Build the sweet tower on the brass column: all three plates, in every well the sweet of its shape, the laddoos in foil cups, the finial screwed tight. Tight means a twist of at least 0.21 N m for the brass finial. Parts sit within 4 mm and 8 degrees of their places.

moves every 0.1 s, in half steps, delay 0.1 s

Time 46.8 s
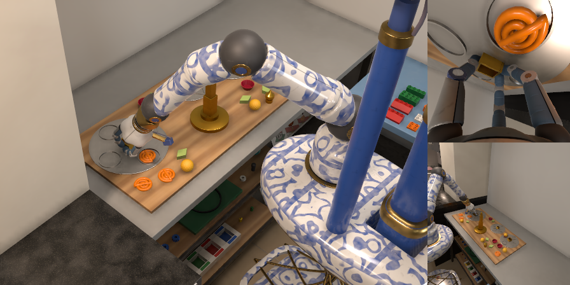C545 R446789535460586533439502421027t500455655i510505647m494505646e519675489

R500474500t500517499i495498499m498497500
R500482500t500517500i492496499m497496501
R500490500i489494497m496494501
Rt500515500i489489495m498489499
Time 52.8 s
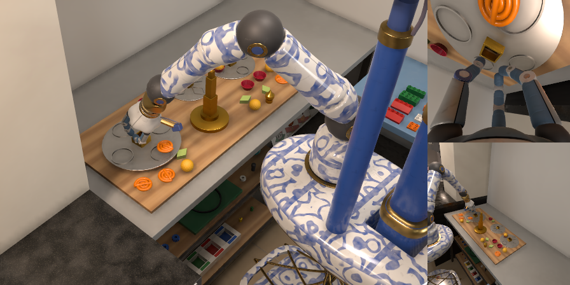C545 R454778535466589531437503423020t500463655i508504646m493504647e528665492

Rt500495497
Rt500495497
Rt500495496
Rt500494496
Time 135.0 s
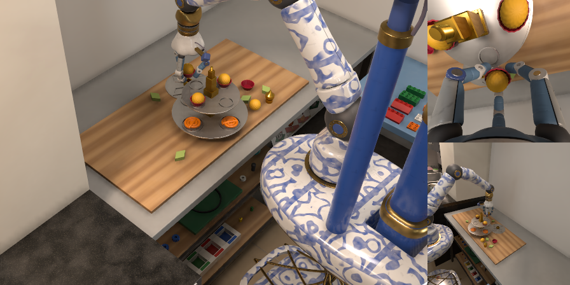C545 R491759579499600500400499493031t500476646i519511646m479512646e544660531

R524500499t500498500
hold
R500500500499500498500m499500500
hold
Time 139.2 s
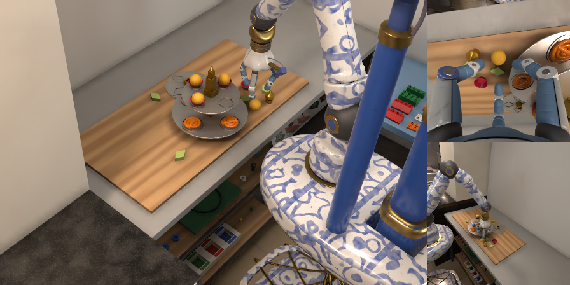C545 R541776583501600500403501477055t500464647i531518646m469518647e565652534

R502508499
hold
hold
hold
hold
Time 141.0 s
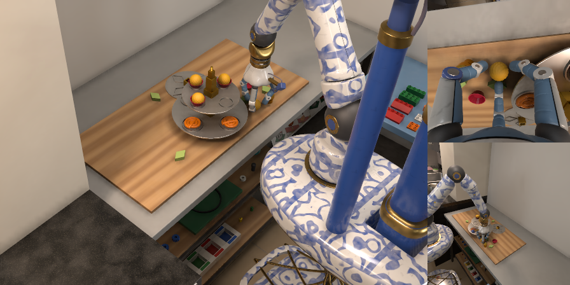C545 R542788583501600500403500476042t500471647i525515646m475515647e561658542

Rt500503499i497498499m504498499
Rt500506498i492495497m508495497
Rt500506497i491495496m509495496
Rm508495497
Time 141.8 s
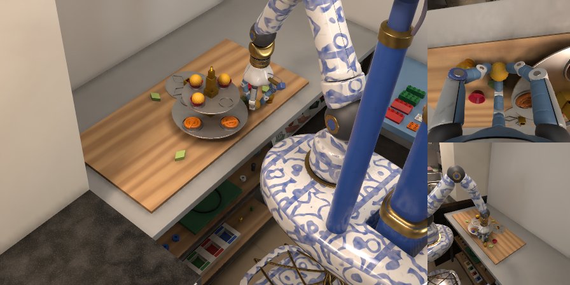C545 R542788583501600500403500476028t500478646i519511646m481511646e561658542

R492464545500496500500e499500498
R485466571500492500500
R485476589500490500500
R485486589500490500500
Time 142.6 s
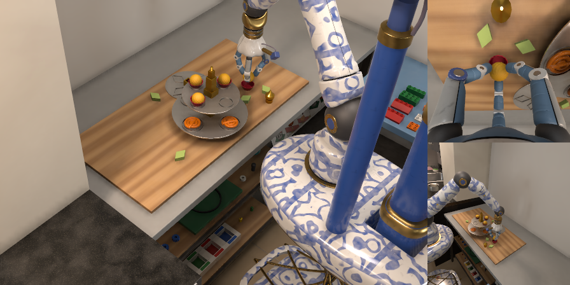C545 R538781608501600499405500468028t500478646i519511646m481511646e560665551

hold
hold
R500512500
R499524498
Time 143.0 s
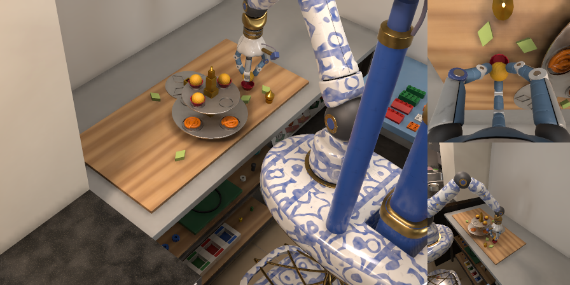C545 R537781608500600500405500468028t500478646i519511646m481511646e560665551

R499526498
R500522500
R502518499
R502516499
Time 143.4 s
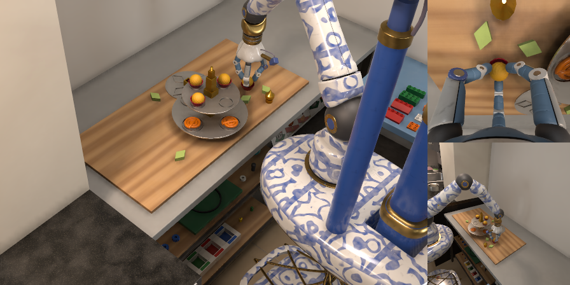C545 R537787608501600500405501468028t500478646i519511646m481511646e559668553

R500508500
hold
hold
Rt500503499i497498499m504498499
Rt500501500i499500500m501500500
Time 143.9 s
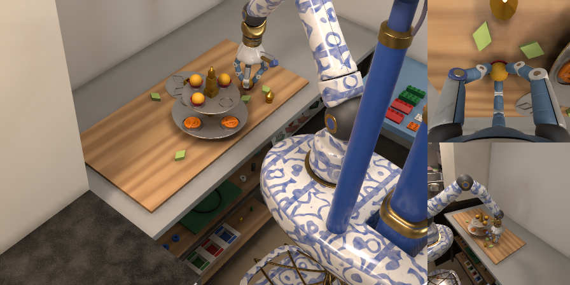C545 R537788608500600500405500468028t500478646i519511646m481511646e559669554

Rt500499500i501501500m499500500
Rt500498500i502501500m499501500
Rt500498500i502501500m498501500
Rt500497499i503502500m498502499
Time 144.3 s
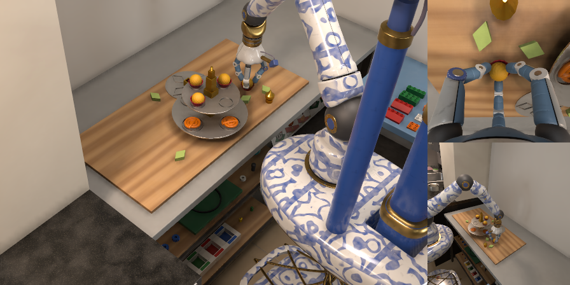C545 R537788608500600500405500468031t500476647i520511646m479512647e559669554

Rt500492500i510505501m493505500
R500502500t500490500i514508501m491506500
R500506500i515508501
R500512500t500495500i507504500
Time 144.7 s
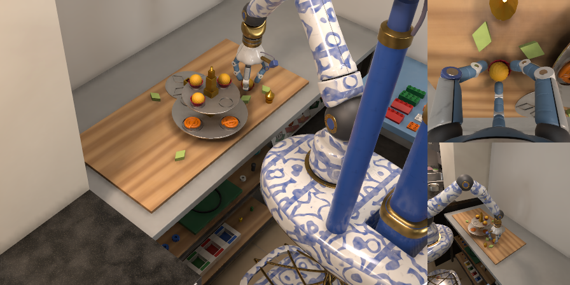C545 R537789608500600500405500468050t500467647i529517646m472516647e559669554

R500514500t500498500i500501500m498501500
R500514500i497499500
hold
Ri498499500
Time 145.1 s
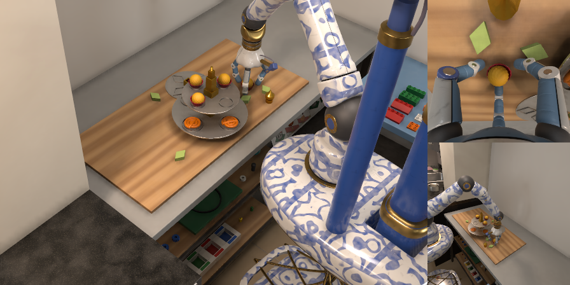C545 R537791608500600500405501468056t500464647i532519646m469518647e558670555

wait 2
Rt500505500i496498500m504497500
R500500500
Rt500505500i496498500m504497500
Rt500505500i496498500m505497500
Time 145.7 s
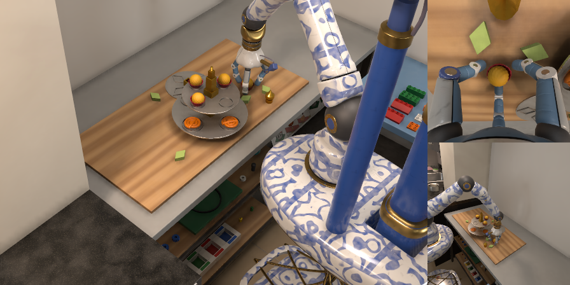C545 R537791608500600500405500468050t500468647i529517646m472516647e558670555

Ri496498500
Rt500502500i498499500m503499500
Rt500505499i495496499m506497498
Rt500501500i500499500m502499500
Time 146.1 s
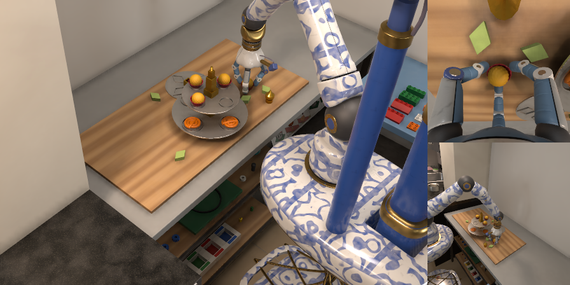C545 R537791608500600500405500468040t500472647i525515646m476514647e558670555

R500496500t500499500i499499500m499500500
R503482492
R504466482500502500500m498501500
R507448461500512500500m500501500
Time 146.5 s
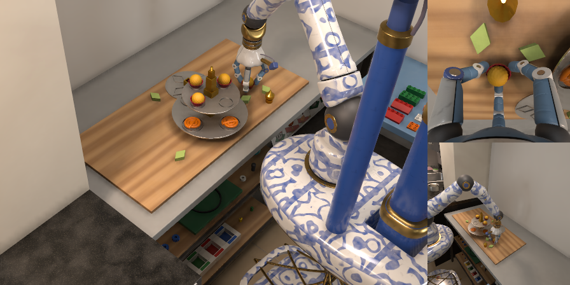C545 R538789607500600500405500468039t500472647i524514646m476513647e559669554

R506434441497522499500t500501500
R500428426497530499500
R494428418499536498500
R485432413499538498500m500499500
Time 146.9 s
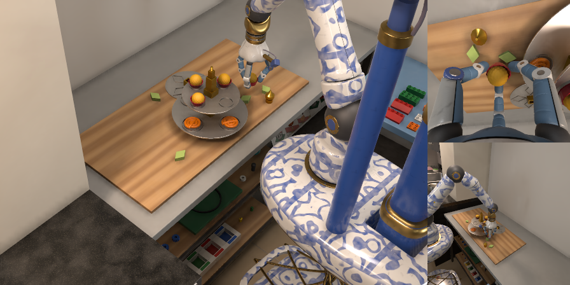C545 R538775594500600500401500486040t500472647i524514646m476514647e561658542

R477438411497540499500
R463446411497540499500
R450454411497540499500
R439466417497536499500
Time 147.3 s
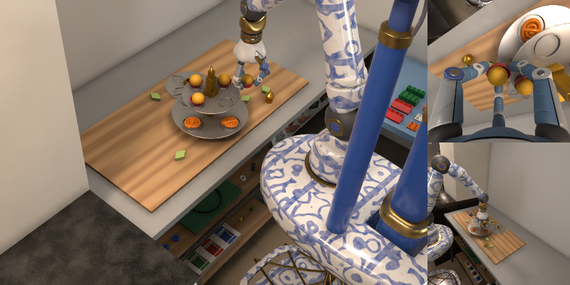C545 R532762575501600501401500516040t500472647i524514646m476514647e565648524

R436478427498530501500
R446494447498522501500
R461504468498514501500
R480506488
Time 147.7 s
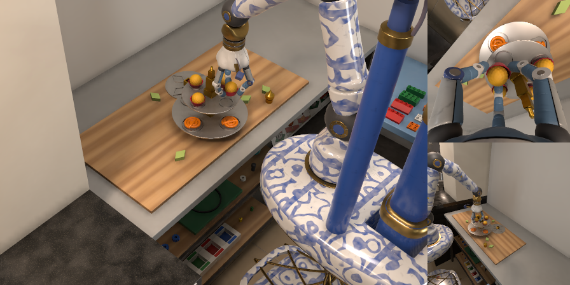C545 R520759561501600501406500535040t500472647i524514646m476514647e565646515

R494502496
hold
hold
R499512498
R500522496
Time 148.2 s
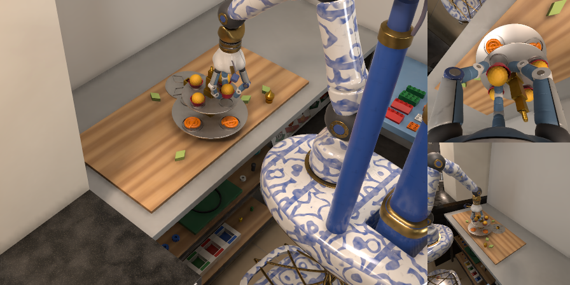C545 R518759560500600500407500537040t500472647i524514646m476514647e564646516

R500522496
R499520498
R500516500t500501499
R500512500
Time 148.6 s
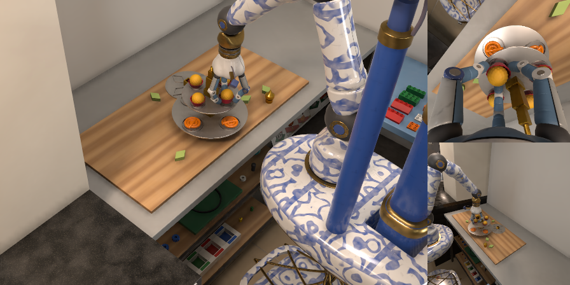C545 R518764559500600500407500537040t500472647i524514646m476514647e561647517

R500506500500500500500
Rt500501500
R500500500
hold
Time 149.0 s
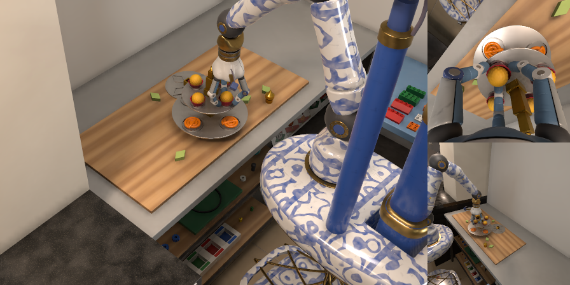C545 R518766559500600500407500537039t500473646i524514646m476514647e560648518

hold
Rt500494501i505503501m496503500
Rt500490500i509505500m493504500
Ri508504500
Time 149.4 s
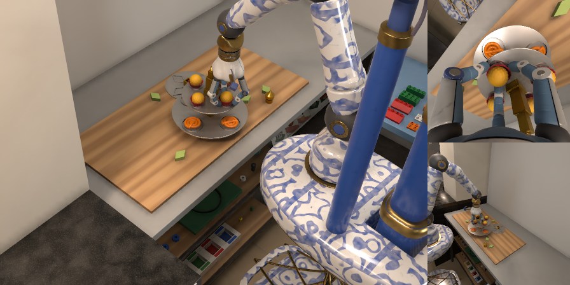C545 R518766559500600500407500537040t500472646i524514646m475514647e560648518

R500500500t500496500i504502500
hold
hold
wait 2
R500480500
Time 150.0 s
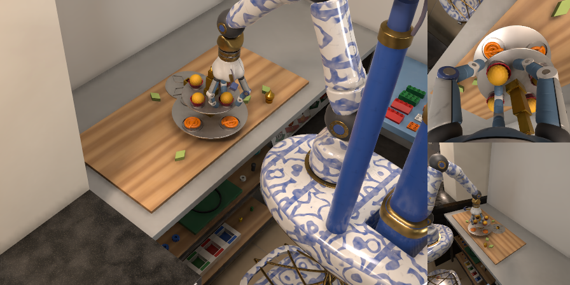C545 R518766559500600500407500537056t500464647i531518647m469518647e560648518

R499460503500498500500
R498454519500492500500
R498460535500482500500
R497472542500464500500
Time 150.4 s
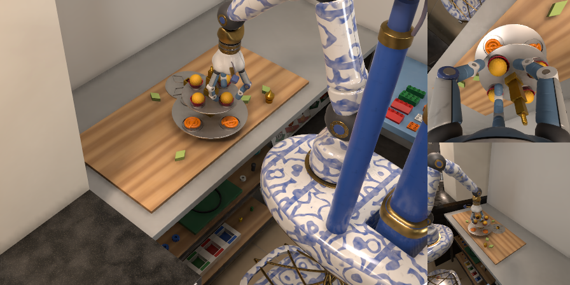C545 R518759561500600500406500534056t500464647i531518647m469518647e563646516

R496484540500448500500
R495492539500440500500
R496496536500440500500
R496496536500440500500
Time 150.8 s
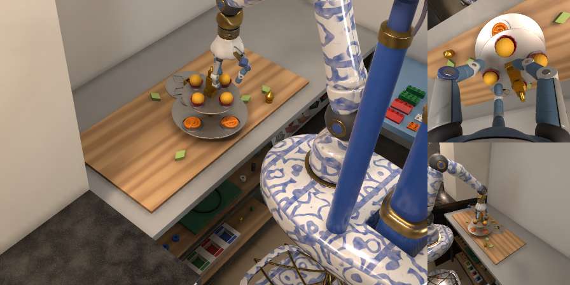C545 R517755570501600499400501499056t500464647i531518647m469518647e563648520

R499498537500442500500
R498504535501454502500
R498508530503468501500
R498504519503484501500
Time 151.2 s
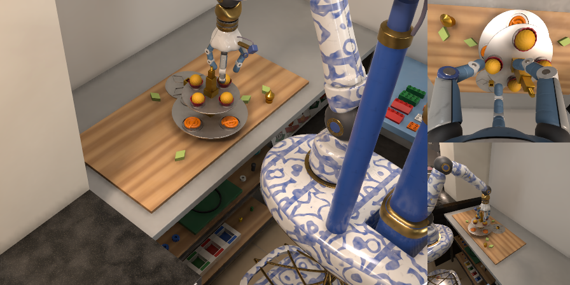C545 R516755577501600499409500459056t500464647i531518647m469518647e561650526

R500502504500494500500
R500500500
hold
hold
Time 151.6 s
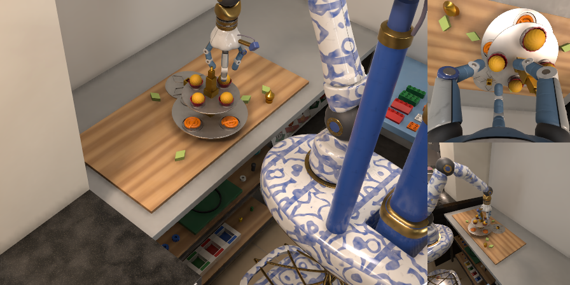C545 R516755580501600499412500452056t500464647i531518647m469518647e561651527

hold
R503516501
R503532501
R501538502
R500538500
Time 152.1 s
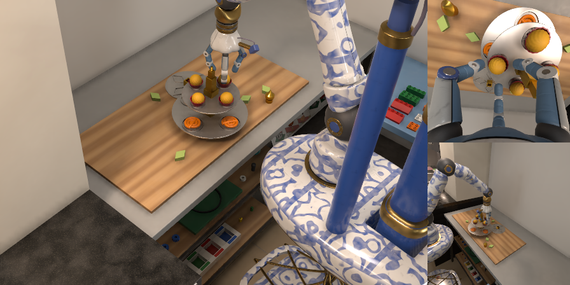C545 R516759580501600500412500452056t500464647i531518647m469518647e560652529

R500530500
R502520499
R502510499
hold
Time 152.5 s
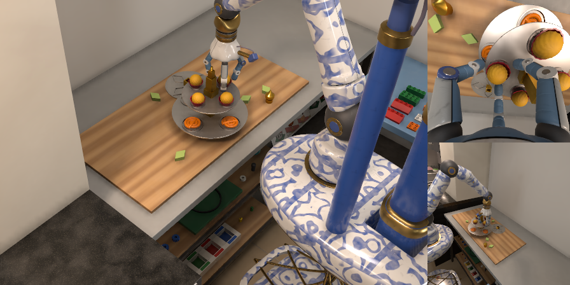C545 R516766580501600499412500452056t500464647i531518647m469518647e558653531

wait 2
Rt500506500i495497500m505498500
hold
Rt500506500m505498500
Rt500504500i495497500m504497500
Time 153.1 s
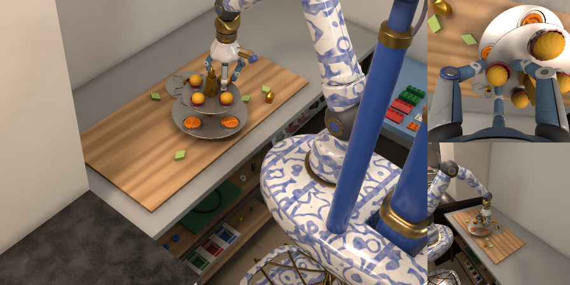C545 R516766580501600500412500452049t500468647i528516647m472516647e558654531

Rt500504499i495497499m505497499
Rt500502500i498499500m502499500
Ri499500500m501499500
hold
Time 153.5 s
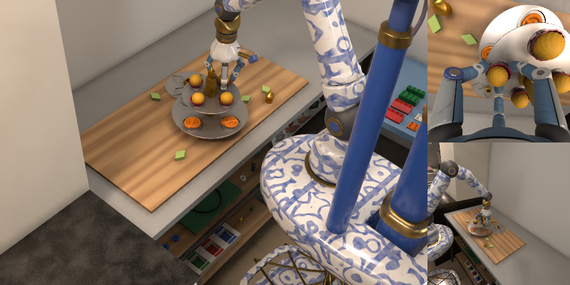C545 R516766580501600500412500452039t500473646i524514647m476514646e558654531

hold
R500486500
R500472500
R500468500
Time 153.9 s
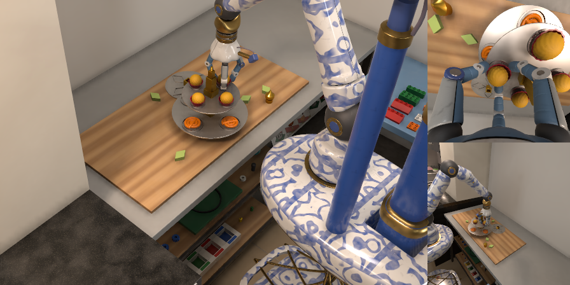C545 R516765580501600500412500452039t500473647i524514647m476514647e558653531

R500472500
R498482501
R500492500
hold
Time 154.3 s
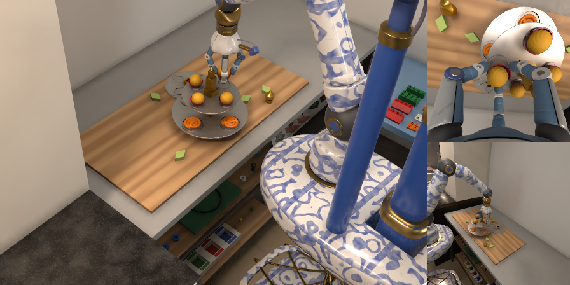C545 R516759580501600500412500452039t500473647i524514647m476514647e560652529

hold
R500514500e488504499
R500526500
R499526498
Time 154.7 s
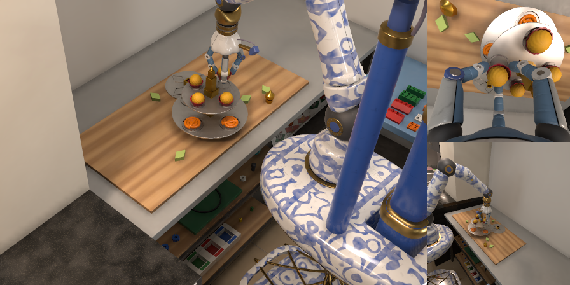C545 R516760580500600500412500452039t500473647i524514647m476514647e559652529

R500522500
R500518500
R500514500
R500508500
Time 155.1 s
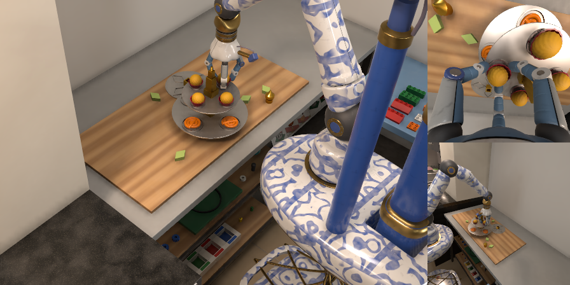C545 R516765580501600499412500452039t500473647i524514647m476514647e557653530

hold
hold
Rt500495500i505502500m495503500
Rt500491500i509505500m491506500
Rt500492500i510505500m490506500
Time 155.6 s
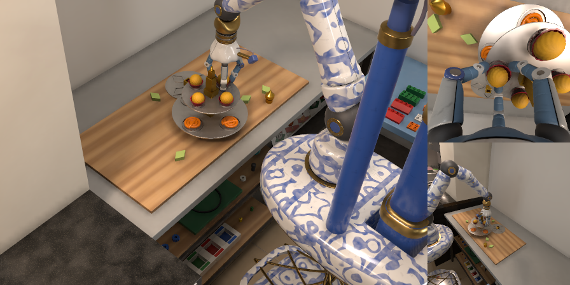C545 R516766580501600500412500452040t500472647i524514647m476514647e557654531

Ri508505500m492505500
Rm494504500
hold
Rm498501500
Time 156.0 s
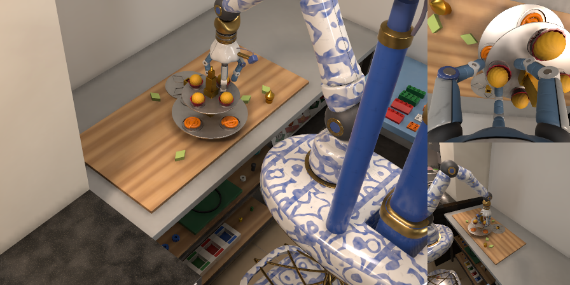C545 R516766580501600500412500452060t500464647i534519647m467519646e557654531

Ri500500499m500501500
Ri499499500m501499500
Ri498499500m502499500
Ri497498501
R502490499m503498501
R502474499i498499500m503498501
R499458512
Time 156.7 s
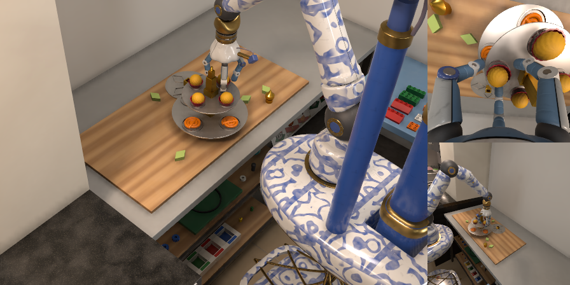C545 R516766580501600500412500452058t500464647i532518647m467519646e557653530

R499450532500498500500m501499500
R492458558500492500500
R479476581500484500500
R460500588500480500500
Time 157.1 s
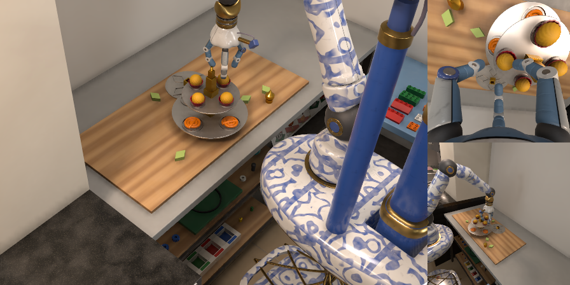C545 R515756587500600500414500450056t500464647i531518646m469518647e558653531

R445524582500478500500
R435544565501476502500
R428560548501474502500
R431570531503476501500
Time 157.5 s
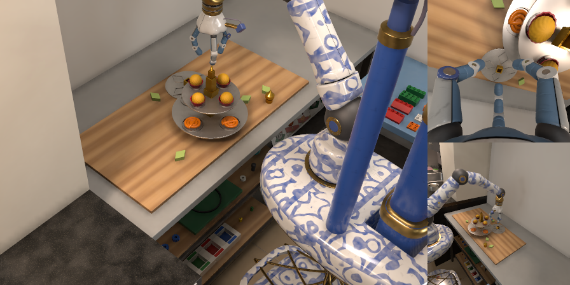C545 R505760604501600499423500436056t500464647i531518646m469518647e550666545

R438576519504478503500
R453570509504484503500
R474556502501490502500
R488536499
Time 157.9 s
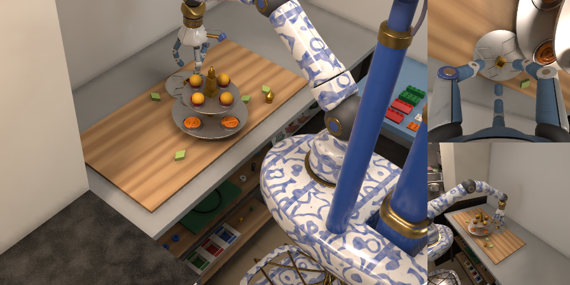C545 R492775609501600499434500425056t500464647i531518646m469518647e540681553

hold
R499502498
hold
R500500500
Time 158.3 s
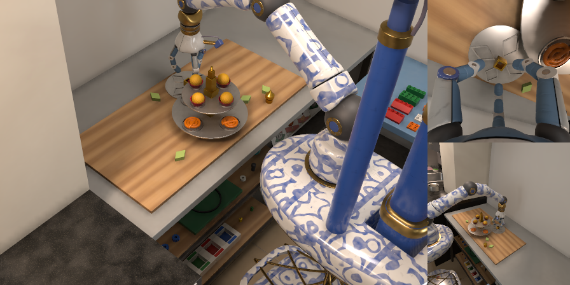C545 R490780609501600499436500423056t500464647i531518646m469518647e539684554

R500492500
R502476499
R510456488
R521440476
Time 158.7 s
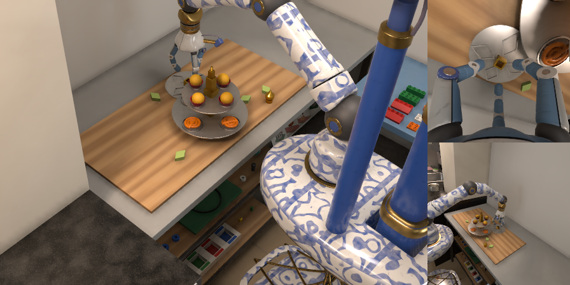C545 R490778609501600500436500423056t500464647i531518646m469518647e540682554

R534432462
R547436447500502500500
R556444438
R560452433499502498500
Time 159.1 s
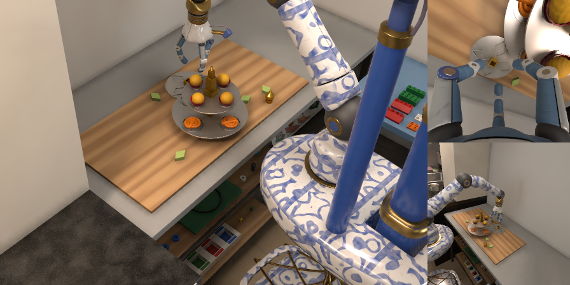C545 R497764601500600500435500424056t500464647i531518646m469518647e547668546

R562462432
R560470433
R549482443497502499500
R535496459
